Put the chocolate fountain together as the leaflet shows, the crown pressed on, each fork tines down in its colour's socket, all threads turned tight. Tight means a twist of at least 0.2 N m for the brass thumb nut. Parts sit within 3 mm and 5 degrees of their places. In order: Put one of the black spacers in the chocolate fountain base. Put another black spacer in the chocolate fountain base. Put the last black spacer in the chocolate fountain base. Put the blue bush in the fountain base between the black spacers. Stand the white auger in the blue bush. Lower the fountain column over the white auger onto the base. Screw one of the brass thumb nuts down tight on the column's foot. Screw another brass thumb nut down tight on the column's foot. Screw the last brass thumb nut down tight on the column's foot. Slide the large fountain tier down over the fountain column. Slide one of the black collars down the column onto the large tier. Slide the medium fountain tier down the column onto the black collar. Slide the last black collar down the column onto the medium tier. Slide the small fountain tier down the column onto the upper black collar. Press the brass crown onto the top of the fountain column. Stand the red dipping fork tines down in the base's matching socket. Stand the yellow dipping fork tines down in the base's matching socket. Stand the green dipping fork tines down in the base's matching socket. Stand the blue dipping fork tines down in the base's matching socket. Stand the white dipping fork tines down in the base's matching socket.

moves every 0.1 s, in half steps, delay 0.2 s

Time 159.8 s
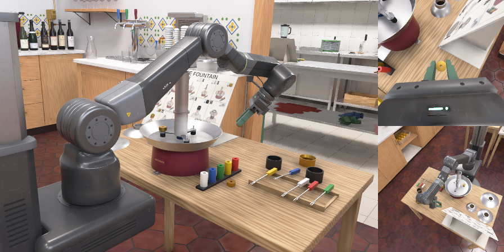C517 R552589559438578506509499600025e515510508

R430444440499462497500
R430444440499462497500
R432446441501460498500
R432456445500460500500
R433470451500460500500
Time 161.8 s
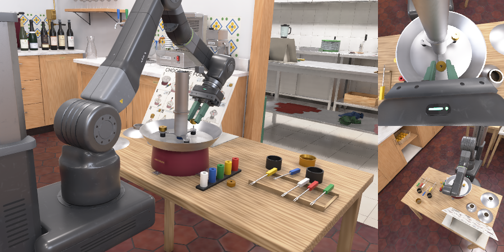C517 R509581529456577454428500569025e483480504

R498508499
R499508497
R499506497
R498506499
hold
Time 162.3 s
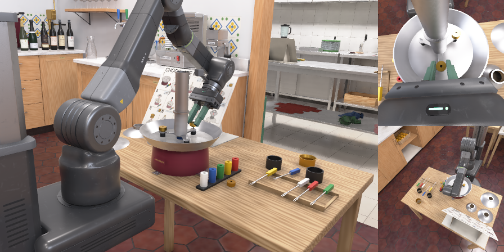C517 R509584529456577454428500569025e483481505

hold
hold
R498500499500500500510
R498500499500500500504
hold
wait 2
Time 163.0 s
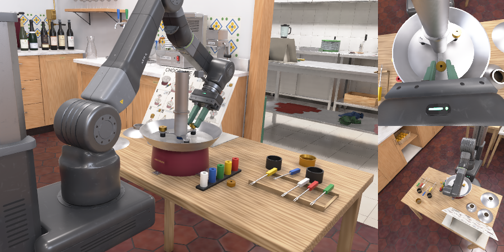C517 R509585529456577454428500569025e483481506

hold
R502500496
R510506494
R520508501
R530504516
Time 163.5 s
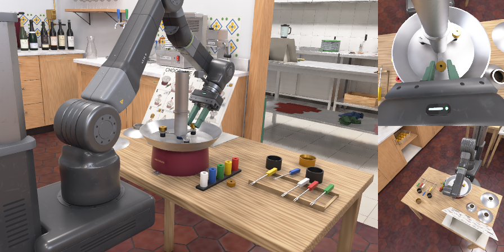C517 R509585529456577454428500569029e483481506

R524500522
R502500522
R472500501
R450498466
R452498449
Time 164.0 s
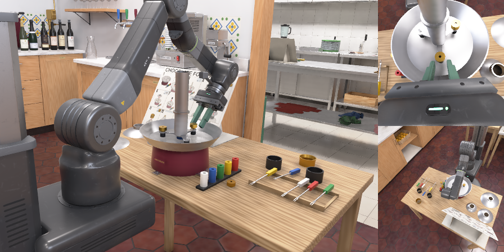C517 R512586533456577454428500569030e486485509

R480498462
R519498494
R549500531
R546500545
R515500535
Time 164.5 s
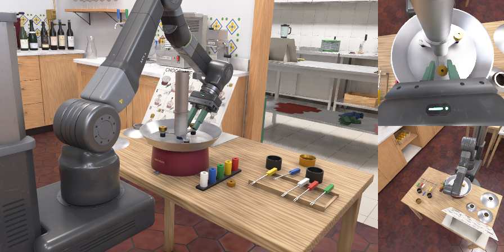C517 R508586528456577454428500569031e483480505

R478498504
R448498465
R452498449
R481498463
R519498494
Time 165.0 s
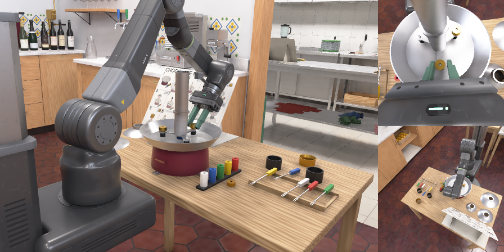C517 R508586528456577453427500569030e483482507

R549500531
R546500545
R515500535
R478498504
R448498465
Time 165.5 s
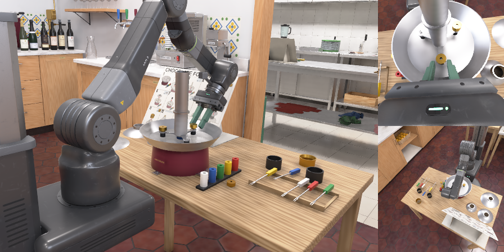C517 R513586533455577454428500569029e486484508

R452498449
R481496463
R519498494
R549500531
R546500545
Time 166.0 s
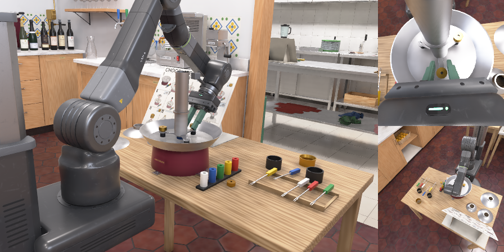C517 R507586526456577454428500569030e482480504

R515500535
R478498504
R448498465
R451498448
R480498462
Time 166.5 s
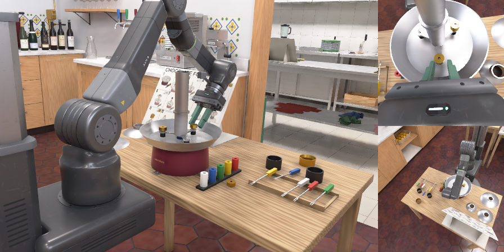C517 R511586532456577453427500569031e485484508

R521498495
R551500532
R545500547
R515500535
R476498503
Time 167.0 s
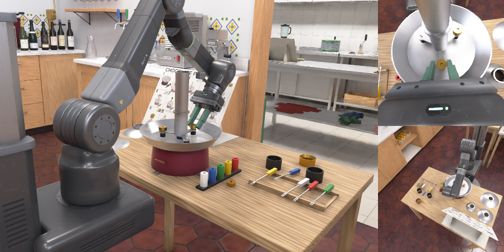C517 R511586531455577454428500569030e485483507

R449498464
R452498449
R481498463
R519498494
R549500531
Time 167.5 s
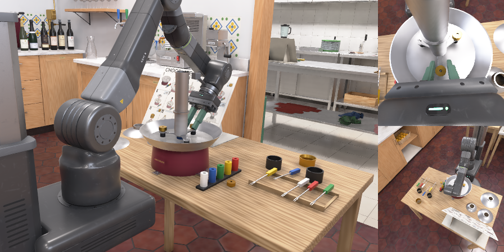C517 R506586526456577453427500569029e482480505

R545500547
R515500535
R476498503
R449498464
R452498449
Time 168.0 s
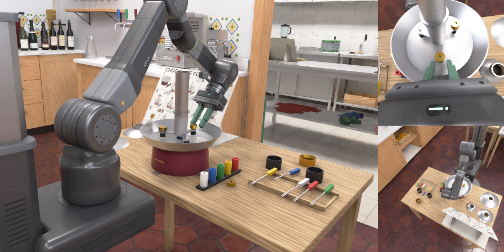C517 R512586534456577454428500569030e486485509

R481498463
R519498494
R549500531
R545500547
R515500535
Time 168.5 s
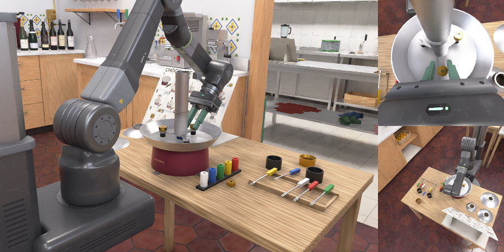C517 R508586527456577454428500569031e483480505

R478498504
R448498465
R452498449
R481498463
R519500494
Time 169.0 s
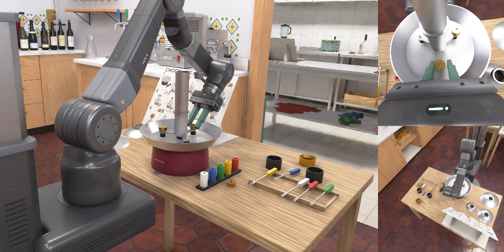C517 R508586528456577453427501569030e483482507

R549500531
R545500547
R515500535
R478498504
R449496464
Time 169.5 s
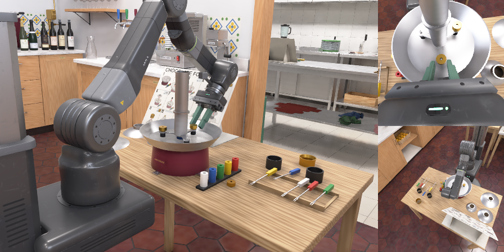C517 R513586533455577454428500569029e486484508

R451498448
R477498458
R510500485
R530500512
R526500523
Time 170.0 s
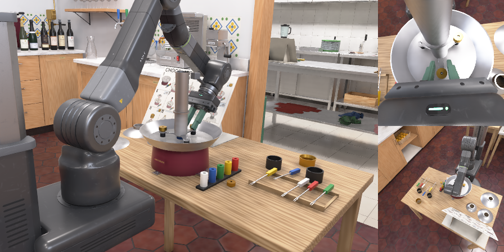C517 R506586525456577454428500569029e482480504

R514502517
R501500507
R496498503
hold
hold
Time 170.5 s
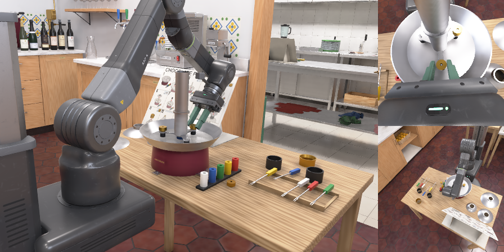C517 R510586529456577454428500569029e484482507

hold
R499498497500500500471
R497498496500502500500
R496500498500514500500
R496500500500528500500
R497500501500534500500
R497500501500536500500
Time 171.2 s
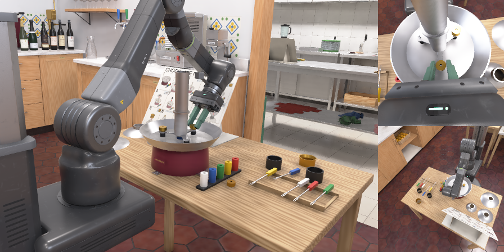C517 R509586529454577455431500572026e485482506

R497500501500538500500
R497500501501538498500
R497500501501538498500
R497498501500540500500
R497498501500540500500
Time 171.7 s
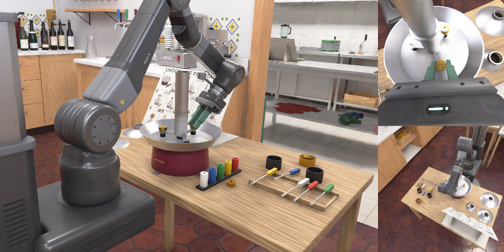C517 R509586530442577472456500590025e488480501

R499498502500540500500
R497498501500538500500
R499498502500534500500
R500498500500522500500
R500498500
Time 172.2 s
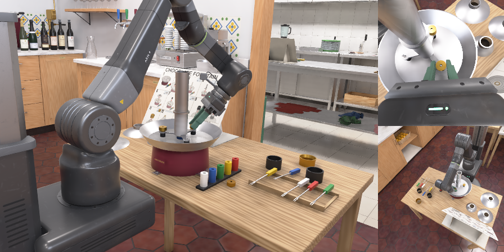C517 R509586530436577494490500599026e490477495

hold
hold
R498498499498510499500
R498500499498522499500
R497498501500526500500
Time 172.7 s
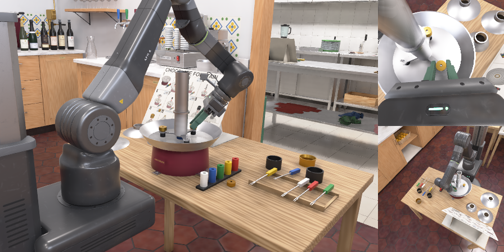C517 R509586530436577500500500600025e490476493

R500498500500528500500
R500498500500528500500
R500498500500528500500
R498498499500520500500
hold
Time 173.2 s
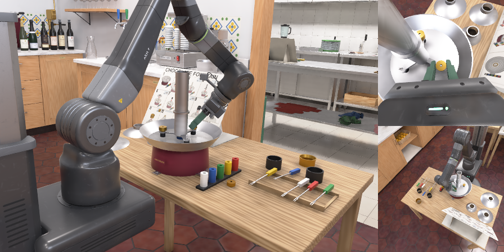C517 R509586531437577515522500597026e490474489

hold
R498498499498502499510
hold
R498498499500502500500
hold
R501496498
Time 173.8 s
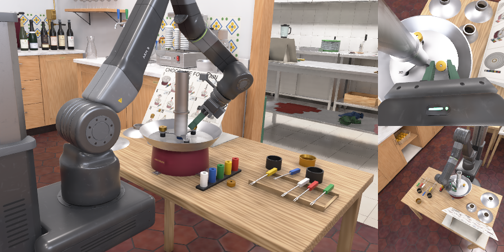C517 R509586531439577518528500596036e489473487

R502470496
R508446489501498503505
R529440468502492505500
R550452445501486510500
R561470428503482511500
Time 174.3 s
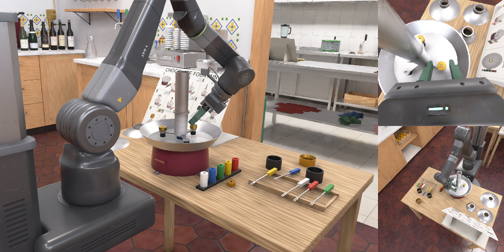C517 R510580530438576518528500596041e488471484

R562486422502480508500
R560506419501480503500
R556524417498480499500
R549538417498480495500
R544548419499480493500
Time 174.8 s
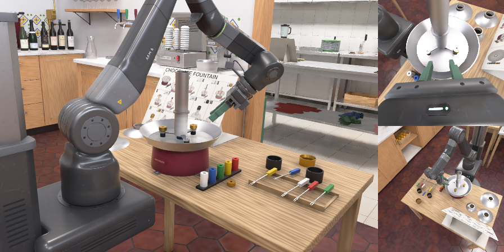C517 R526574511431572509513499599041e497474479

R534560420499480493500
R525572427499482493500
R512580436499484493500
R504582443500484496500
R498572453499488497500
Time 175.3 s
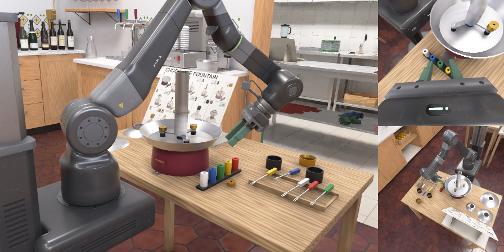C517 R537588490434575497495500600041e509481476

R495556468499492497500
R495530484499494497500
R497508494
hold
hold
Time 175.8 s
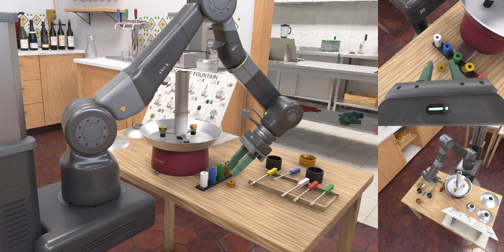C517 R537605479436576491486500599041e517488477

R497520501
R497540501
R498542499
R498532499
R496516498
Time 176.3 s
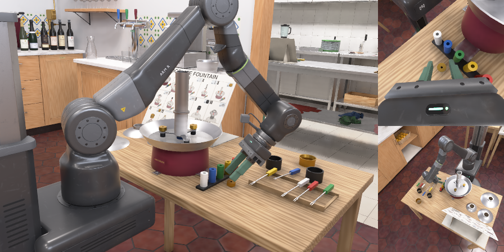C517 R537609479436576490485500599041e519490478

hold
hold
R497498501500502500460
hold
hold
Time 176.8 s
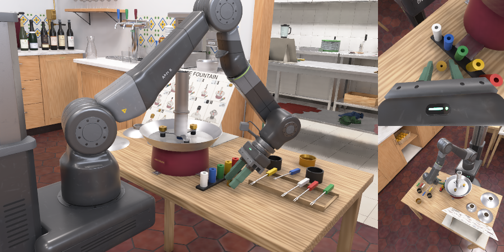C517 R537614479436577490485500599041e521493478

hold
hold
hold
R498494499
R497468501
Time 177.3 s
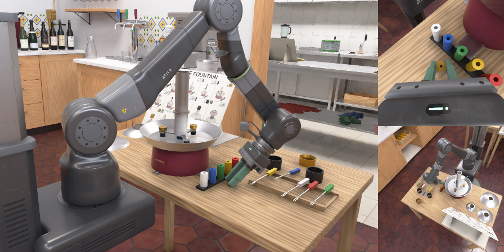C517 R537614479436576491486500599025e521493478

R495438502500504500500
R485416508499512502500
R475404514501522503500
R465400520500528504500
R457404525500532504500
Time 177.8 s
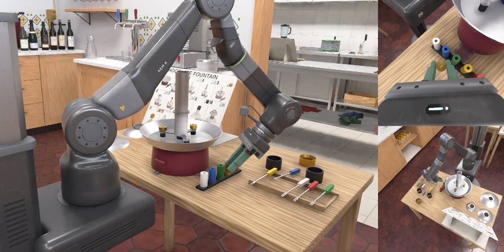C517 R535600480435576495492500600025e515486476

R447416535501536503500
R438428544500536500500
R429444552499534497500
R422460556498534495500
R422486560500534496500
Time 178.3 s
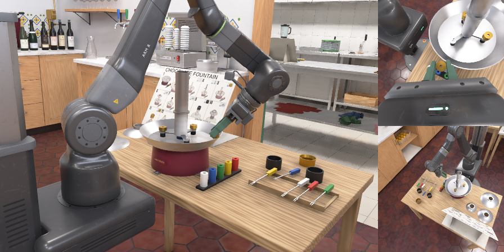C517 R522577489436575515524500597025e496469468

R428512559501534498500
R449534545502526501500
R469542529502516501500
R486528513
R496510503500502500500
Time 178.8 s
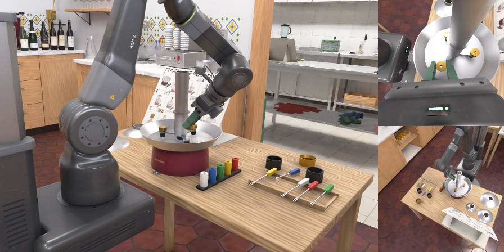C517 R504579503444577532549500587025e479462466

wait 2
R498498499
hold
R498500499
R497504501
R497508501
R497508501
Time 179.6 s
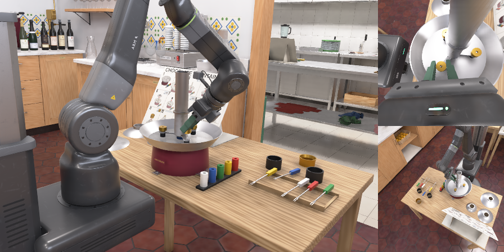C517 R503581504445576533551500586025e481462467

R498508499
R498506499
R500506500
R500508500
R498506499
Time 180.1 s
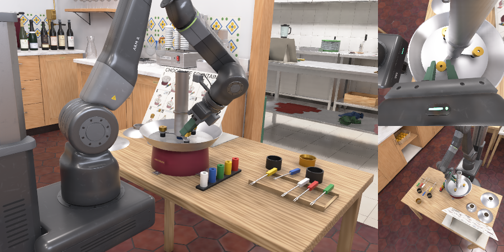C517 R503583505445576533551500586025e482463468

hold
hold
R497502501500500500510
R497502501500500500504
hold
hold
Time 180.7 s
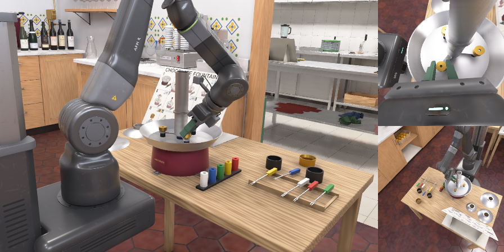C517 R503585505444576533551500586025e483464469

hold
hold
R498500495
R498506487
R506508480
R521506473
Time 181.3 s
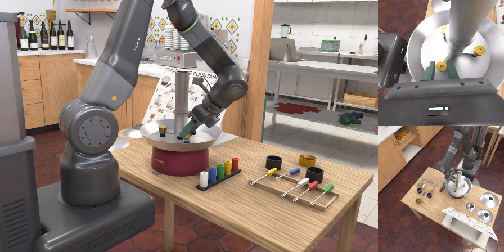C517 R503585504445576533551500586030e484464469

R528502478
R521500500
R496500525
R456500540
R441498534
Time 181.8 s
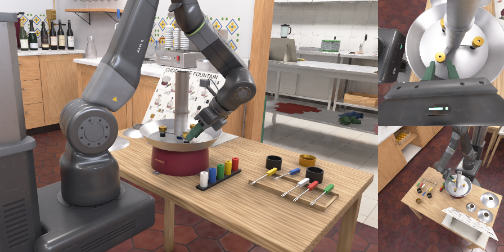C517 R508586503444576533551500586030e488465468

R459498510
R500498479
R542500459
R554500463
R537498490
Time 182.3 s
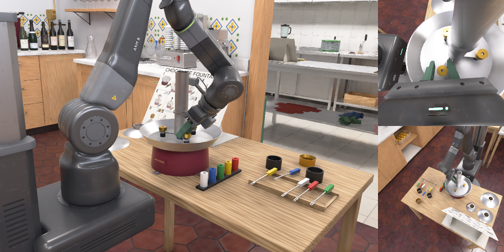C517 R502586505445577533551500586030e483464469

R498498520
R456500540
R440500536
R459500510
R500500479
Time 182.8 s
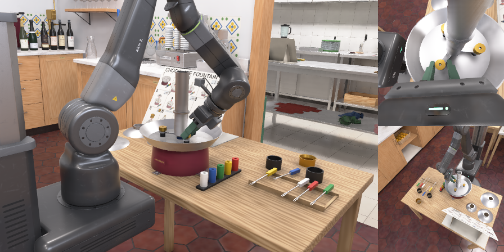C517 R502586506444576532550501586030e485465470

R542498459
R554498463
R537498490
R498500520
R456500540
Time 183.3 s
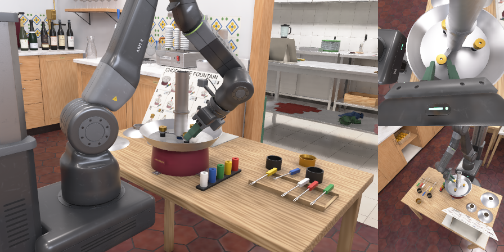C517 R507586502444576533551500586029e487465468

R443500535
R459500510
R500498479
R542498459
R554500463
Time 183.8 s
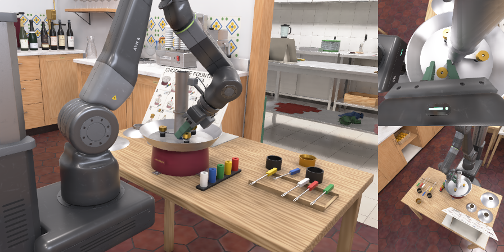C517 R499586506445577533551500586030e482464470

R537500490
R498498520
R456498540
R440498536
R459498510
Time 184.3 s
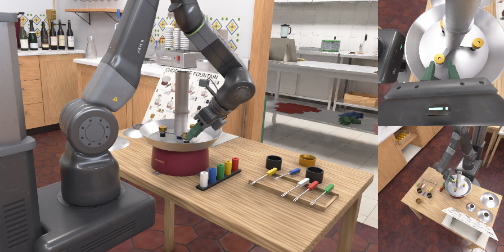C517 R506586503444576532551501586030e487465469

R500500479
R542500459
R554500463
R537500490
R498500520
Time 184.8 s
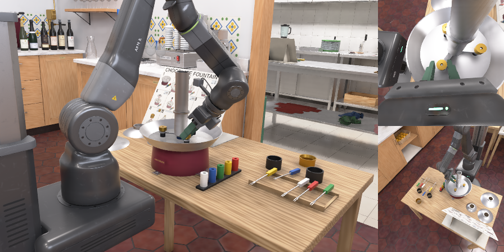C517 R505586503445576533551500586030e485464469

R456500540
R441498534
R459498510
R500500479
R542500459
